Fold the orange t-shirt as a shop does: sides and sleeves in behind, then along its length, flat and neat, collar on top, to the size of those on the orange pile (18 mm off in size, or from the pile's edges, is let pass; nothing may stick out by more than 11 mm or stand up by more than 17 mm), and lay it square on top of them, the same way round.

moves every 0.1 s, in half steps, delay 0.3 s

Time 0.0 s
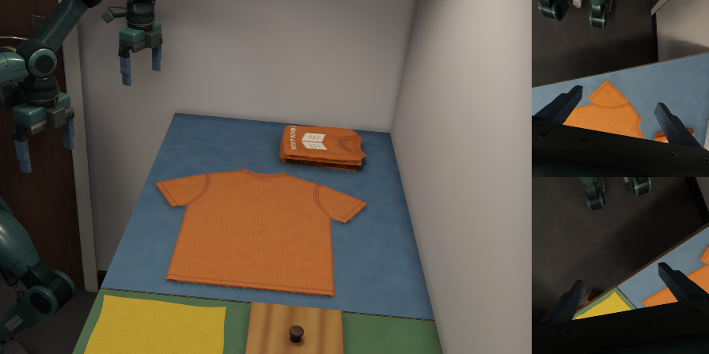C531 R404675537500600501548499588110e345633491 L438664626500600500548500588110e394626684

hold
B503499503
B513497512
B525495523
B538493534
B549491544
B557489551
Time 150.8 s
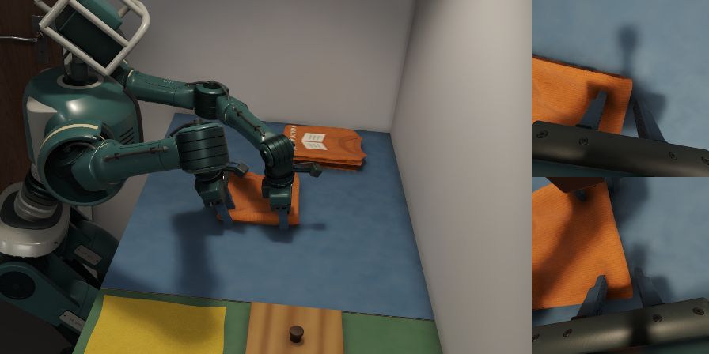C531 R499728571537592513492517402042e485642498 L532729569517597516492518402042e483676623

R502504501 L500506500
R502504501 L500506500
R502504501
R502504501
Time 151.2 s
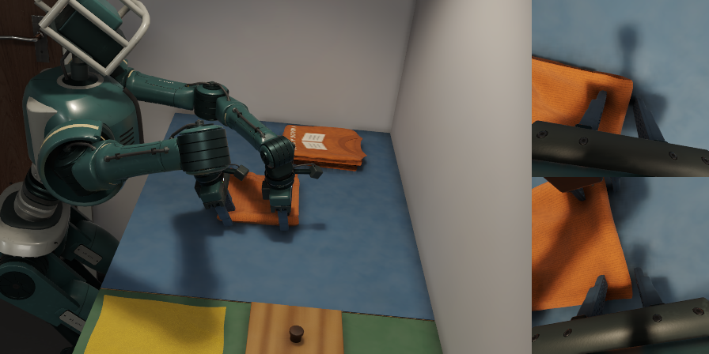C531 R499730571537592513492517402042e486643498 L532730569517597516492518402042e483677623

L502502501
hold
R500504500 L500504500
L500504500
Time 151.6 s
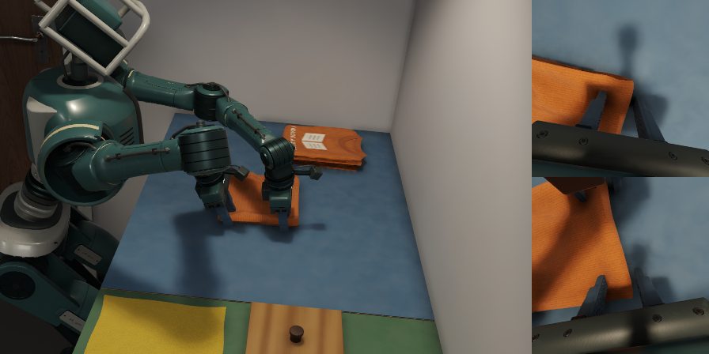C531 R499730571537592513492517402042e486644498 L532731569517597516492518402042e483677623

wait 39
R502504501502502501495 L501504503500502500495
R502504504 L499502504
R501502506503500502491 L501502506502502501495
R501502506 L501502506
R501502503500500500496 L501502503500500500496
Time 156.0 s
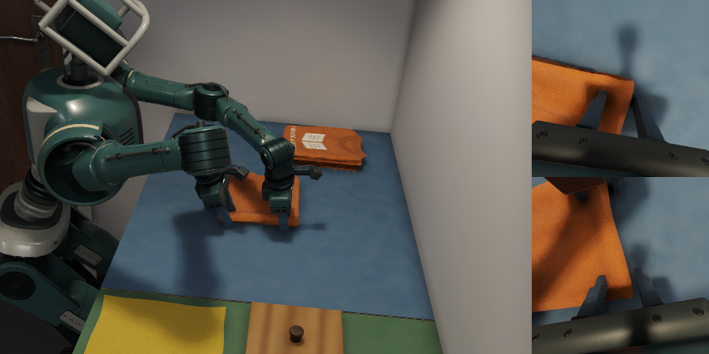C531 R499730571537592513492517402042e486644498 L532731569517597516492518402038e483677624

R501500506493500500500 L501500506493500500500
R501500506487500501495 L501500503486500500495
R501502506484500502500 L501502506484500502500
R502502504484500502496 L501502506484500502495
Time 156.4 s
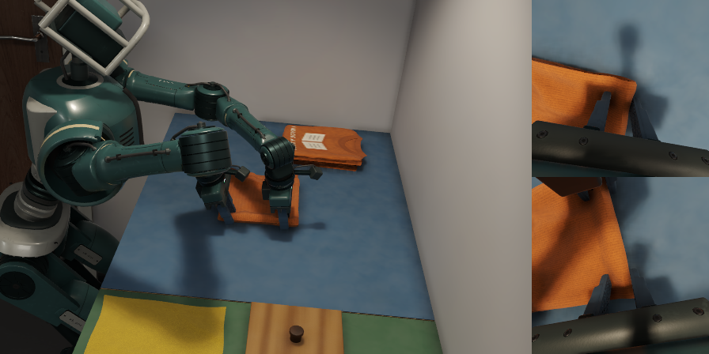C531 R499730572537592514492519402030e486644498 L532731570517597517491519402029e483677625

R502502504484500502500 L501502506484500502500
R502502504483500501495 L501504506484500502495
R502502504483500501500 L502504504484500502500
R501502506484500502494 L501504506484500502495
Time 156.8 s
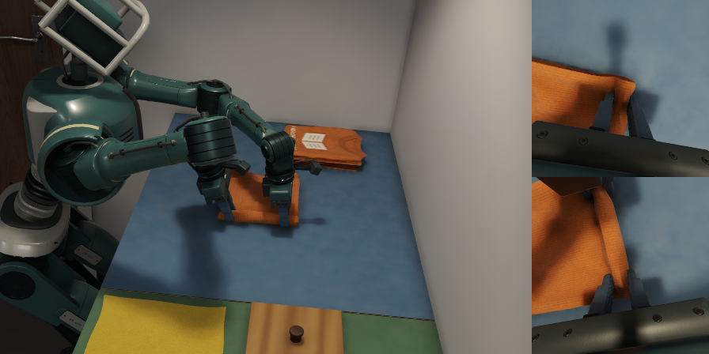C531 R499730574536593505492509401022e488642505 L532731571517598507491508401021e484678632

R501502506484500502500 L501504506484500502500
R502504504484500502496 L501504506484500502495
R501504503484500502500 L501504506484500502500
R502502501486500503497 L501506503486500503496
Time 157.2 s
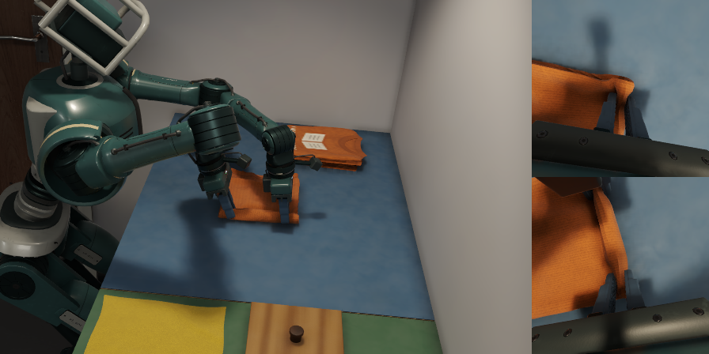C531 R499729575536593495492498400013e490640513 L533730572516599496491497400014e485680639

R500504500491500503500
R501504498494502501500 L500504500494500501495
R501504498494500501500 L500504500494500501495
R500504500494500501500
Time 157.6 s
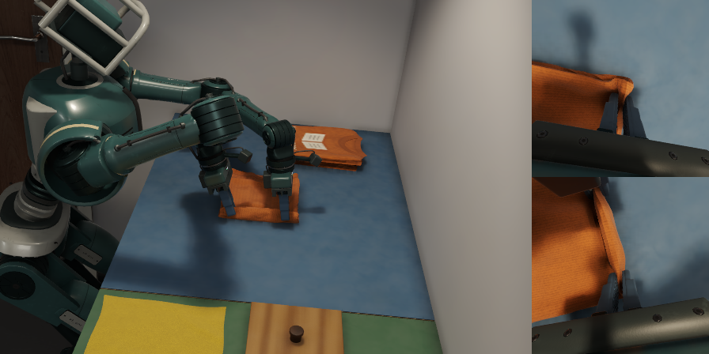C531 R500729575535593485492487401008e490639520 L533730573515598485491486401009e485683645

hold
hold
hold
hold
